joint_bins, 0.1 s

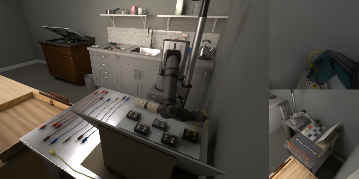R joints -20 49 -3 84 65 90 -62, 364 290 159, -88 23 -42, 26 97 0, 1, tips 15 29 90, 15 48 93, 5 38 53. Torso joints 547. Base. Camera 1023 229 621, -78 -40 -49, -47 88 1

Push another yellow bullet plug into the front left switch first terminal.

128 129 128 128 128 128 128 0 128 130 127 128 127 127 128 128 128 128 128 128 128
